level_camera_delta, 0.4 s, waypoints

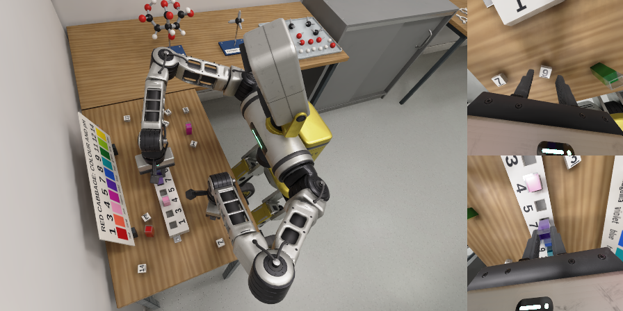R -149 862 440, 0 100 0, -92 0 -38, 21. L 53 903 337, 0 100 0, 18 0 98, 44. Base. Camera 950, 11 84 53, 99 -13 0

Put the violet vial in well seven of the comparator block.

R499524502500501500496 L500510500501499499500 B500500500
